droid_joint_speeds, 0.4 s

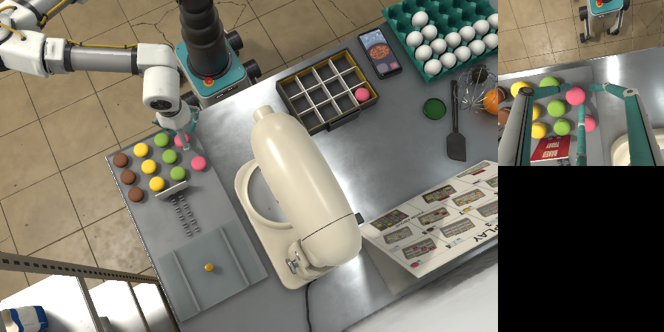R joints 132 60 -122 129 104 -80 14, 484 -260 35, 0 0 -100, 66 75 0, 42, tips 0 -29 199, 21 12 198, -24 16 199. Torso joints 283. Base. Camera 966 -275 1189, -26 11 -96, 48 87 -3

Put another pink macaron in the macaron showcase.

[0.11, -0.15, 0.21, -0.10, 0.27, -0.16, -0.15, 0.85, 0.000, 0.000, 0.000, 0.000, 0.000, 0.000, 0.000, -0.003, 0.000, 0.000, 0.000, 0.000, 0.000]
